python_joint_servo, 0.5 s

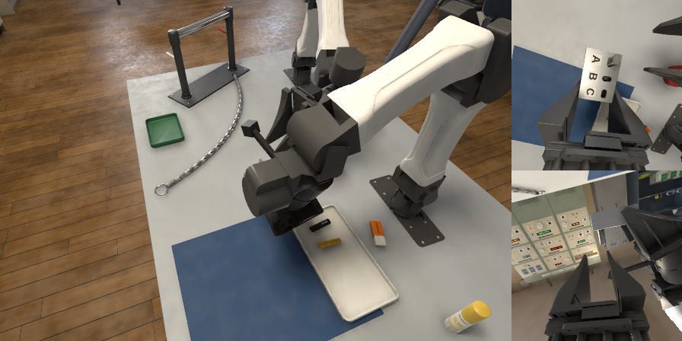R joints 73 26 100 -24 148 13, 347 164 160, 96 25 -12, -24 97 3, 34. L joints -7 6 106 65 68 96, 384 231 114, 9 -37 -92, -98 -20 -1, 50. Camera 514 571 568, -20 -64 -74, -95 31 -1
right.servo_j([1.275, 0.460, 1.754, -0.421, 2.585, 0.222])
right.gripper.move(0.034)
left.servo_j([-0.116, 0.111, 1.845, 1.136, 1.179, 1.668])
left.gripper.move(0.050)

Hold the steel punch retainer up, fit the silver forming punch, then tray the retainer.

right.servo_j([1.202, 0.141, 2.011, -0.439, 2.311, 0.151])
left.servo_j([-0.420, 0.114, 1.946, 1.195, 1.164, 1.264])
left.gripper.move(0.040)
